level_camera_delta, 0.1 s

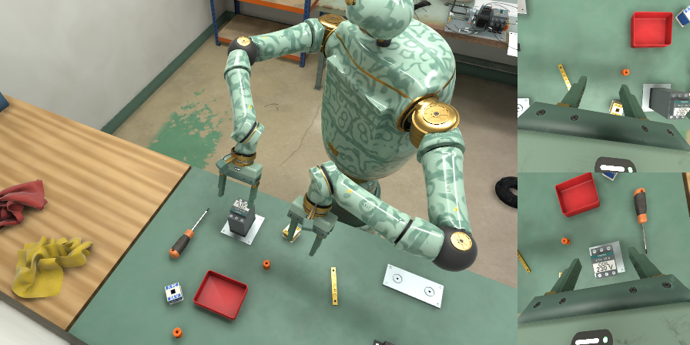R -87 835 556, -20 89 -41, -90 0 44, 86. L 93 833 407, -23 92 -31, -80 1 60, 60. Base. Camera 1006, -2 79 61, 100 2 0

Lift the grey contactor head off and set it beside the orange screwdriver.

R501513500500500500500 L500512500 B500500500
